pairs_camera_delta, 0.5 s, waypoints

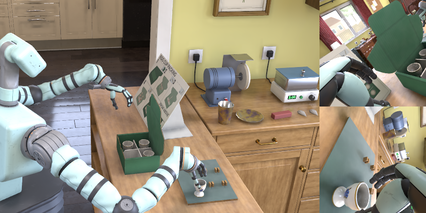R 155 279 1724, 38 84 39, 28 -51 82, 56, tips 13 5 104, 18 73 105, 3 73 105. L -168 -3 2047, 25 95 17, -95 21 22, 45, tips 13 -10 104, 18 -68 105, 3 -68 105. Base. Camera 1106, 5 -89 -46

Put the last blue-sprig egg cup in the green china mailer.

R: position x=-1 y=+13 z=+7 grip=+1 thumb thumb_x=+0 thumb_y=-1 thumb_z=+0 index index_x=+0 index_y=+1 index_z=+0 middle middle_x=+0 middle_y=+1 middle_z=+0 | L: position x=+0 y=+0 z=+0 grip=+1 thumb thumb_x=+0 thumb_y=+0 thumb_z=+0 index index_x=+0 index_y=-1 index_z=+0 middle middle_x=+0 middle_y=+0 middle_z=+0 | base forward=+0 left=+0 turn_left=+0.0
